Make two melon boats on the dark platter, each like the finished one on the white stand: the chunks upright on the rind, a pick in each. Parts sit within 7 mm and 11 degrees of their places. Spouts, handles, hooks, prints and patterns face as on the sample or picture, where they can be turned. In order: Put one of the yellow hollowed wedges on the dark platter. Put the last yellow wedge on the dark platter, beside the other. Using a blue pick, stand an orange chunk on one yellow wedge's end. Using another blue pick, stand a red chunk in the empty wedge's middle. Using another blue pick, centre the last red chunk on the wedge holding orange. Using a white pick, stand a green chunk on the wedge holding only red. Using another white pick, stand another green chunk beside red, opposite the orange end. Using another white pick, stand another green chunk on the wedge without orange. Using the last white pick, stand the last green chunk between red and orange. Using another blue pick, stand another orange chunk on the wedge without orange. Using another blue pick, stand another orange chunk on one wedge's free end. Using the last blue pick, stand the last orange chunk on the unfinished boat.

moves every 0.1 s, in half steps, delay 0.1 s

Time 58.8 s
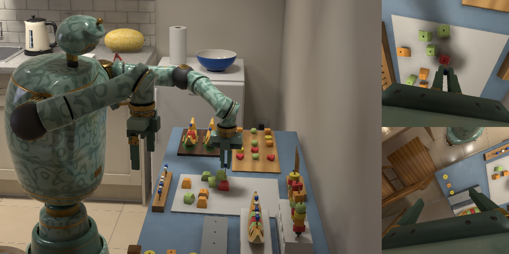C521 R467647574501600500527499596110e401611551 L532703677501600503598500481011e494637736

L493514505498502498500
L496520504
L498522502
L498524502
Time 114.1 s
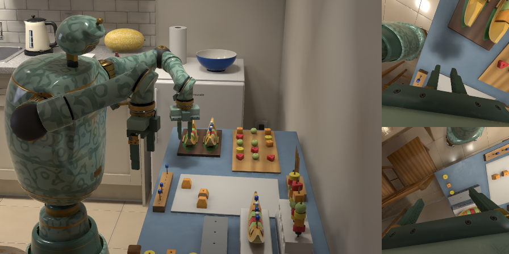C521 R467647574501600500527500596110e401612551 L493698723500600501599499514026e474632792

L445522405
L448526411
L455530422498502500500
L468530446
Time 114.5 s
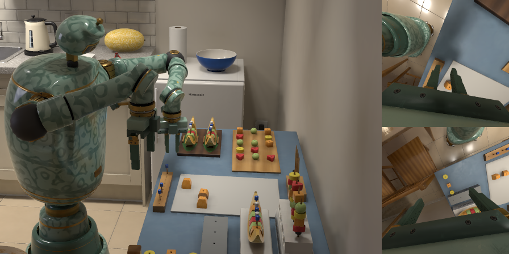C521 R467647574501600500527499596110e401612551 L483703706501600501599499513026e484633779

L481528470
L493518487498500502500
hold
hold
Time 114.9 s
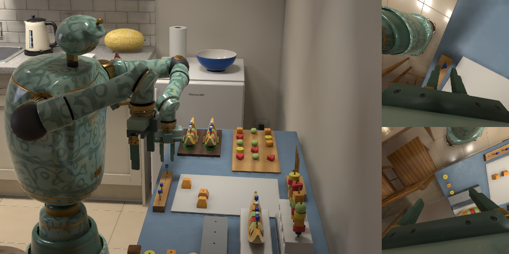C521 R467647574501600500526499596110e401612551 L480708700500600500599500512026e488636770

L498498500
L498500500
L500508502
L500518504
L500524502
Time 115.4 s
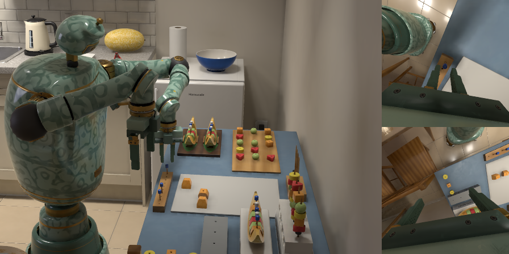C521 R467647574501600500527499596110e401612551 L480709700500600500599500512026e488637770

L498526500
L498522500
L500514500
L500506500
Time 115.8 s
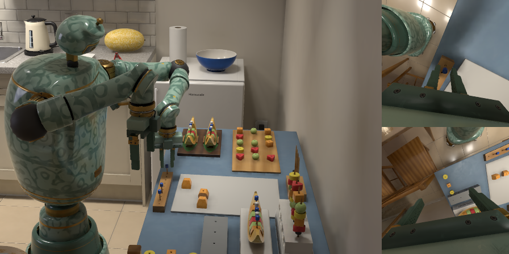C521 R467647574501600500527499596110e401612551 L480715700500600500599500512026e488641770

hold
hold
L500500500500500500483
hold
hold
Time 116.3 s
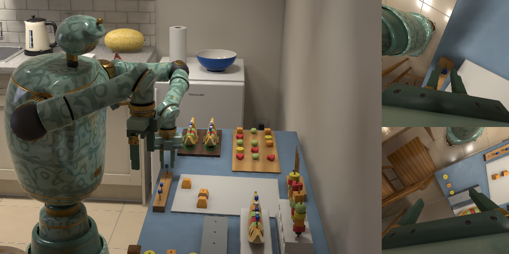C521 R467647574501600500527499596110e401612551 L480715700500600500599500512024e488641770

L498498502
hold
hold
hold
